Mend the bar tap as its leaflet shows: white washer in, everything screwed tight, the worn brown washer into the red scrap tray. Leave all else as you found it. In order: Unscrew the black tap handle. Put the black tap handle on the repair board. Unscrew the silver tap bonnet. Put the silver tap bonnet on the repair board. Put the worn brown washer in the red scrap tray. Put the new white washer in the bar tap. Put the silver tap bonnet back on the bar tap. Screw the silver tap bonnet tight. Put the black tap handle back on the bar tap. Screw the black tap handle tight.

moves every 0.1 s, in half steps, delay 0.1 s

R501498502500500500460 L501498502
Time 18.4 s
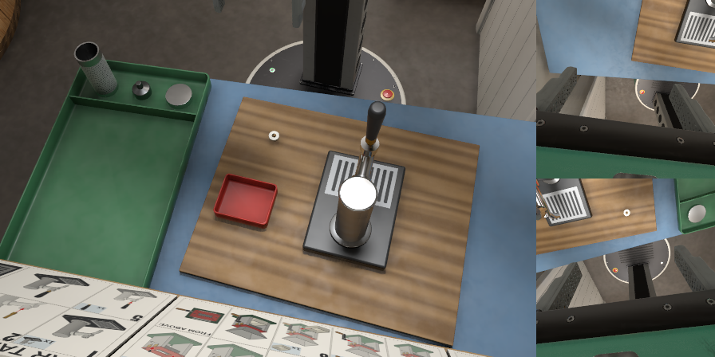C563 R489643392500600501405500530110e408576435 L600640357500600499405501530110e540540414

R504500501500512500460
R512502497500530500460
R520506490500558500474
R529508483500586500500
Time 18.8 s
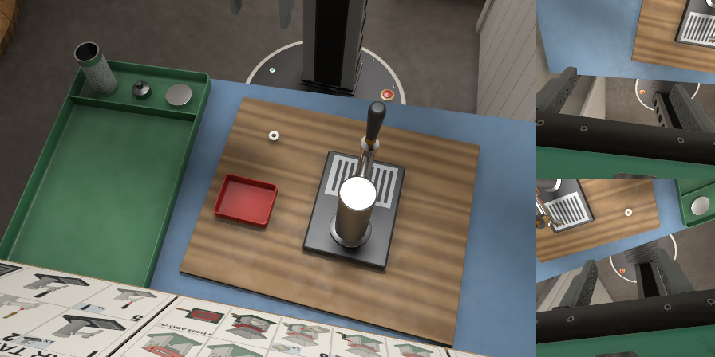C563 R492644390500600501413499550052e410575433 L600640357500600499405501530110e540540413

R536510479500606500500e544482481
R540510478500614500500e551478481
R541510476498616501500e553480481 L499498504
R541512478498616501500e553484481
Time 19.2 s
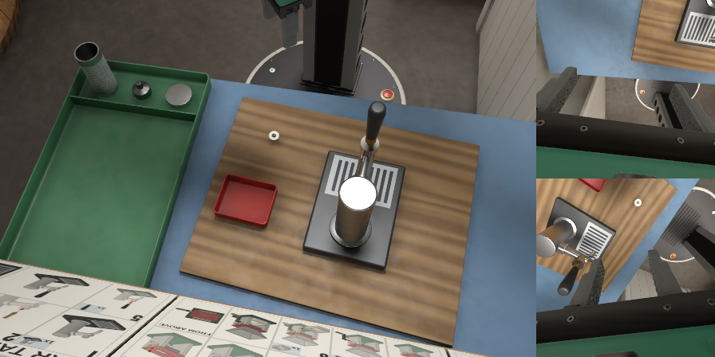C563 R500647385500600501475499597052e421571430 L600640357500600499405500530110e540540414

R540512478498618501500e553484483
R539510476499618498500e554484485
R539510476499618498500e556484486
R538512479500616500500
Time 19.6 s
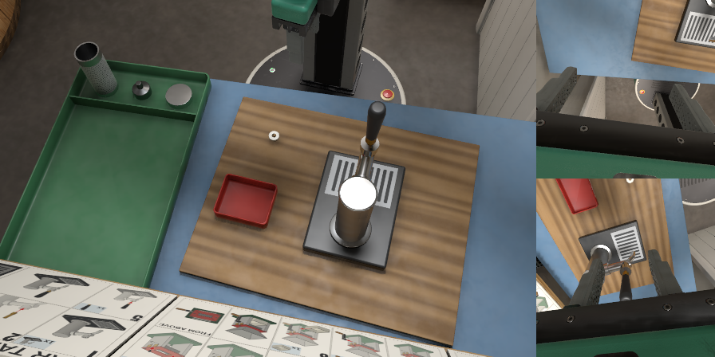C563 R508650380500600501557499582052e432567427 L600640357500600499405500530110e540540414

R538512479498618501500
R540512478498618501500
R539510476500618500500
R539510476500616500500e569490493
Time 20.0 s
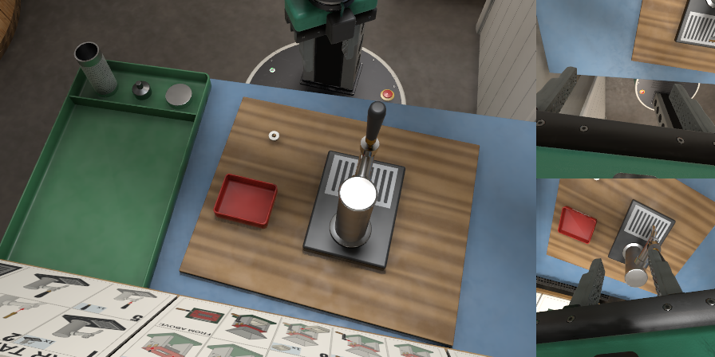C563 R516652375500600501599500511052e445564425 L600640357500600499405500530110e540540414

R537512477500616500500e570488497
R538512479498616501500e567496495
R538510479498618501500e551518488
R538510479500618500500e532540480
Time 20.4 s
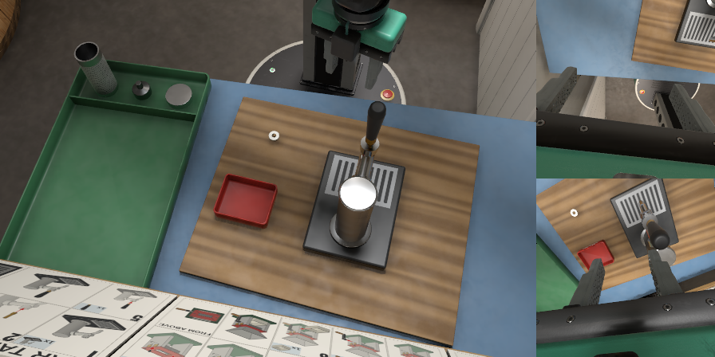C563 R525655369499600500574501433052e458563424 L601640357500600499405500530110e540540414

R535512477499614498500e524550476
R533512478500610500500e530546481
R530508483500594500500e529538485
R524506489498570501500
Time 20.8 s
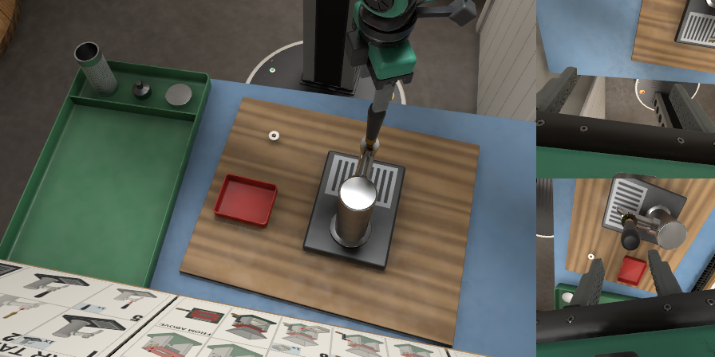C563 R532658365500600501506501400052e464571420 L600641357500600499405500530110e540540414

R513502494498542499500
hold
R497498503500504500500
hold
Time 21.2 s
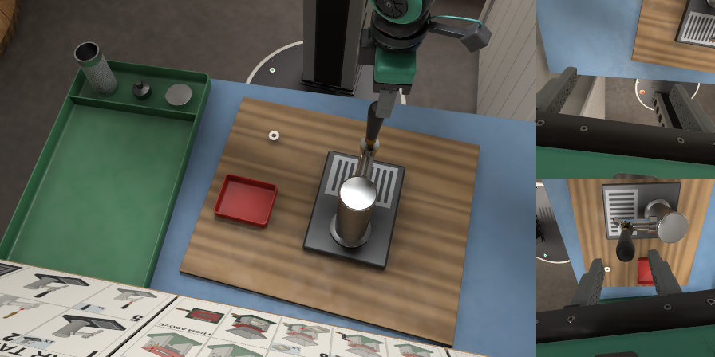C563 R534658363500600500487500401052e466571420 L600640357500600499405500530110e540540414

R499498502500500500494
R499502502500502500500
R497508505500508500500
R497516505500516500500
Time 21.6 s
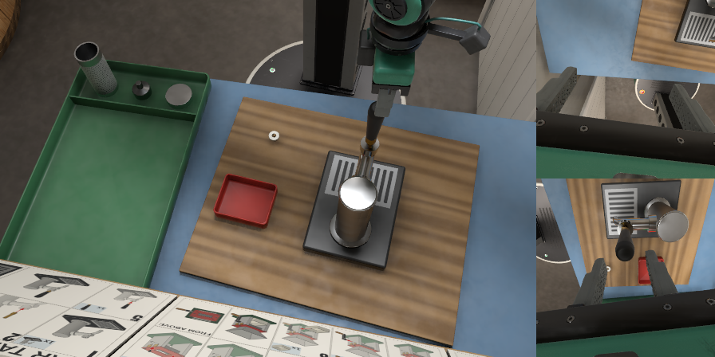C563 R534659363500600500484500401046e467572420 L600640357500600499405500530110e540540414

R495522504500520500500
R495524504500520500500
R495524505499522498500
R497530505499520498500
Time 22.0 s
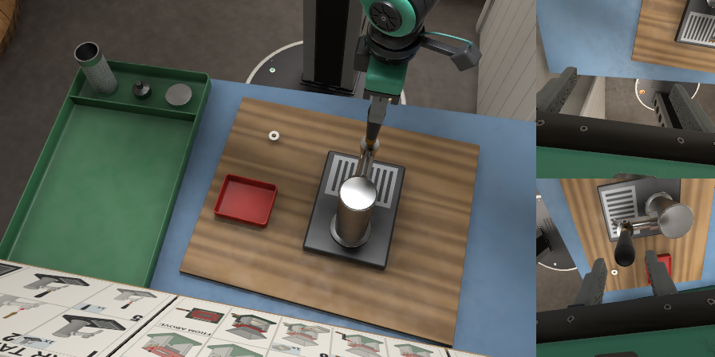C563 R533664364500600500470500405046e467573420 L600640357500600499405500530110e540540414

R497538503500518500500
R497546503500512500500
R497550503
R499544502
